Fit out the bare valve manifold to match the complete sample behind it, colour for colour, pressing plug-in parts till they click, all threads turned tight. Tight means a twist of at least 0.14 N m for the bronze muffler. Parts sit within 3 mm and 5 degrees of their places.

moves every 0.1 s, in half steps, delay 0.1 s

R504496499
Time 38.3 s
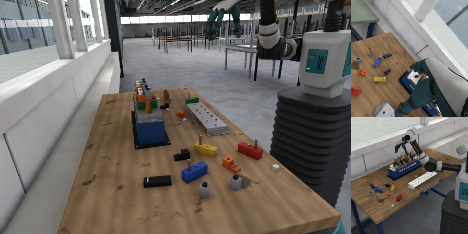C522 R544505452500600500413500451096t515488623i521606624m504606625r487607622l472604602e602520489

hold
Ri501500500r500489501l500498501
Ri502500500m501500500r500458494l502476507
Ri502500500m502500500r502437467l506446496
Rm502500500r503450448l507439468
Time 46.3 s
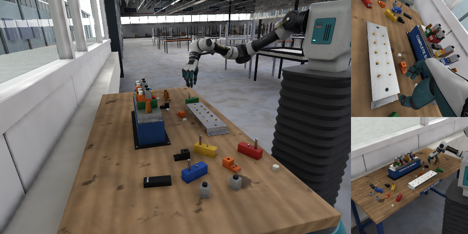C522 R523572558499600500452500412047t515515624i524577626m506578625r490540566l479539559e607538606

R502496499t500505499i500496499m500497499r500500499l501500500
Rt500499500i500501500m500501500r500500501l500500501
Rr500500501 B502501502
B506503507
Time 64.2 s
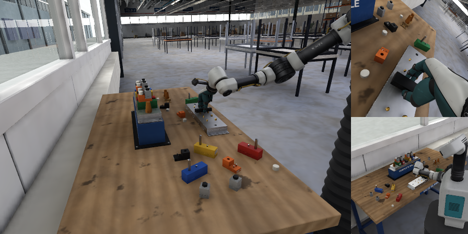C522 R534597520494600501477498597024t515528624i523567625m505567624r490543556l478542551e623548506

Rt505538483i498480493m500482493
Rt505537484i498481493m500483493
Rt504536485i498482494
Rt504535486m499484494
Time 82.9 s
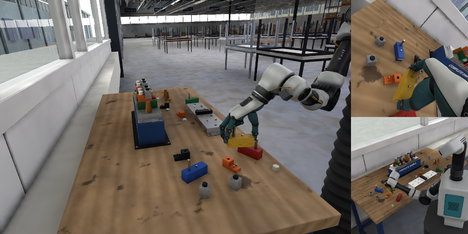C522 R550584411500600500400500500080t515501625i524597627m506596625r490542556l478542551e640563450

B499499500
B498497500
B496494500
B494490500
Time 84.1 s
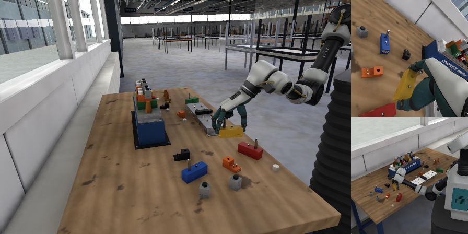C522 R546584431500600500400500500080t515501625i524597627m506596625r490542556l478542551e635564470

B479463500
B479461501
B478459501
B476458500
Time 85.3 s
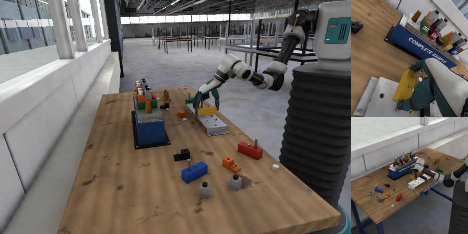C522 R533584490501600499400501500080t515501625i524597627m506596625r490542556l478542551e623563528

B477460501
B478461500
B480464500
B481466500
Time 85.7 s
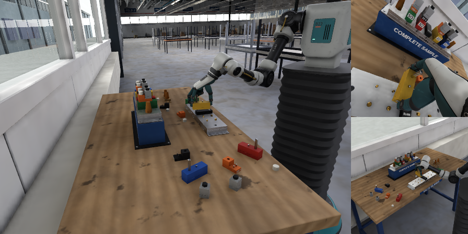C522 R529584508501600500400501499080t515501625i524597627m506596625r490542556l478542551e618563547

B482469500
B484471500
Rt502547493i499478502r500501500 B486474500
B487477500
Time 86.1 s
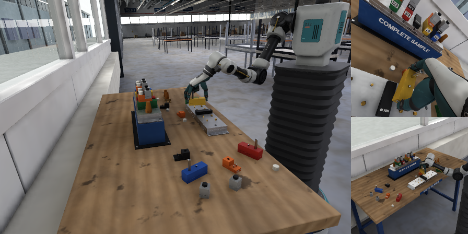C522 R526584524501600500400501499080t515501625i524597627m506596625r490542556l478542551e615563562

B489480500
B491483500
B492487500
B494491500
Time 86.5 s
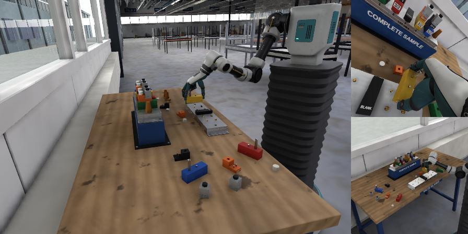C522 R523584534501600499400501499080t514501625i524597627m506596625r490543556l478542551e613563572

B497495500
hold
hold
hold
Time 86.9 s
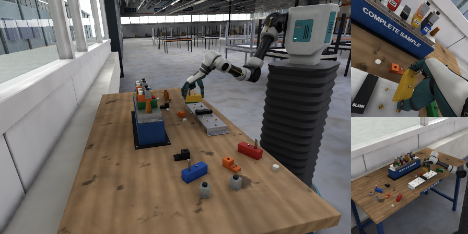C522 R523584537500600499400500499080t514501625i524597627m506596625r490543556l478542551e612563575

hold
hold
hold
hold
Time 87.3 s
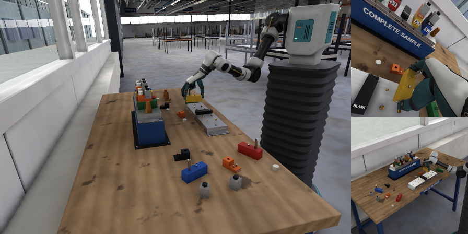C522 R523584536501600500400501499080t514501625i524597627m506596625r490543556l478542551e612563575

hold
R506496498
R514500492500492500500
R527506485501484502500
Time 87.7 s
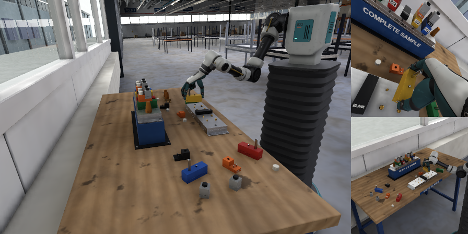C522 R523584536501600500400501499080t514501625i524597627m506596625r490543556l478542551e612563575

R539516476501476502500t504547493m499475498
R544520472501474502500
R536524478500478500500
R522520486500486500500
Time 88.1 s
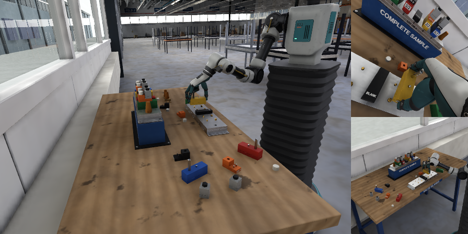C522 R529588532500600500401500485080t515501625i524597627m506596626r490543556l478542551e618566575

R511514494
hold
hold
hold
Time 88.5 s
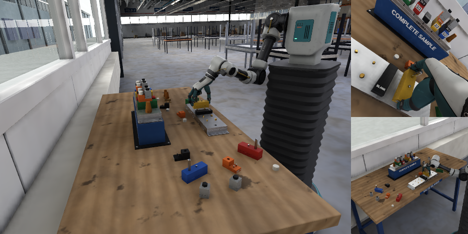C522 R532591531500600500402500479080t515501625i524597627m506596626r490543556l478542551e620568576

R504498499498500501500
R506502501496502501500
R504506502
R504506502
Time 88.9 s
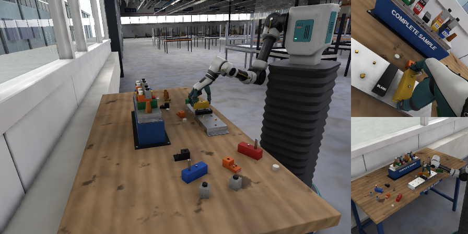C522 R532592531500600499402500480080t515501625i524597627m506596626r490543556l478542551e621568576

R503506500
R502508499
R502508499
R503508500
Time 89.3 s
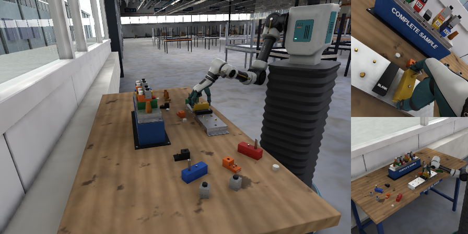C522 R532595531500600499402500480080t515501625i524597627m506596626r490543556l478542551e621569577

hold
hold
R503506500
R503512500
R504518499
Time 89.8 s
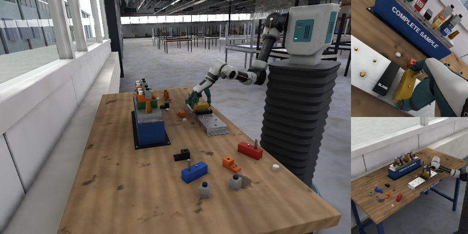C522 R532595531500600498402499480080t515501625i524597627m506596626r490543556l478542551e621569577

R503524500
R503530500
R503536500t503548492m500477497
hold
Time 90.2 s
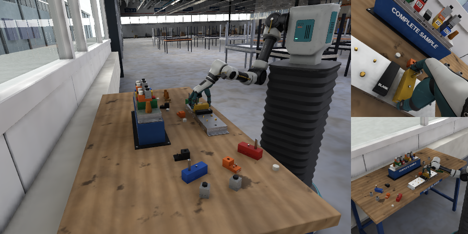C522 R532596531498600498402498480080t515501625i524596627m506595626r490543556l478542551e621569577

hold
R504524499
R504516499
R504506499
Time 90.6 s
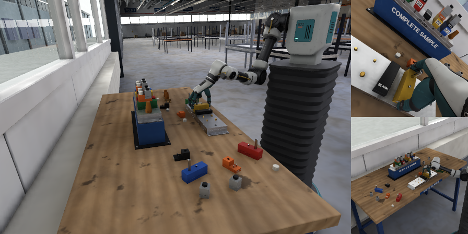C522 R532596531499600498402498480080t515500625i524596627m506595625r490543556l478542551e621569577

R504500499
R504498499
hold
hold
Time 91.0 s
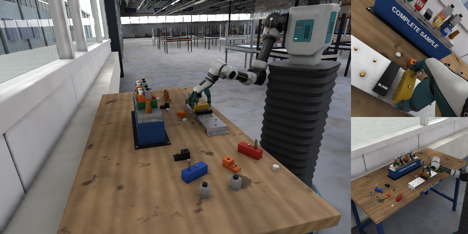C522 R532596531500600498402499480080t515501625i524596627m506595625r490543556l478542551e622569577

Rt502537497i499484502m500483499
R503496500500500500500t500513501i500494501m500494500
Rt500499500i500501500m500501500
R503492500t500497500i500502500m500503500
R500480503t500496500i500503499m500504500
R497464510i500501500
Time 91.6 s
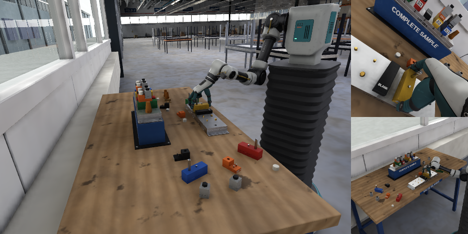C522 R532596531499600498402499480086t515498625i524600626m506598626r490543556l478542551e622569577

R486454525
R476454538t500498500m500502500r500499502l500499501
R472462540t500498500r500498504l500499504
R478474534t500498500r500499503l500499503
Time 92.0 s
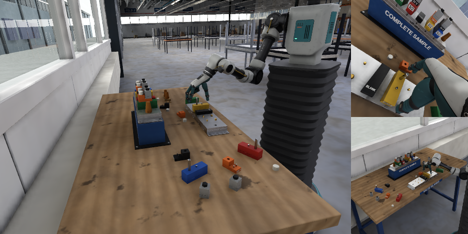C522 R528588536499600498402499480092t515494625i524600626m506601626r490542557l478541552e617568580

R490486520r500499506l501499505
Rt500499500i500501500l501499504
Rr500499505l501499504
Rr500500502
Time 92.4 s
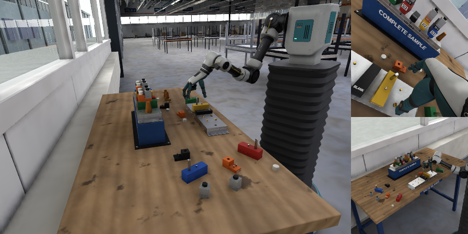C522 R526585540500600498402499480094t515492624i524601626m506602626r490541564l478539558e614567584

Rr500500502
R496496508t500511500i500492499m500489500l500500501
R485494523t500512500
R472492546t500510500i500492499m500489500
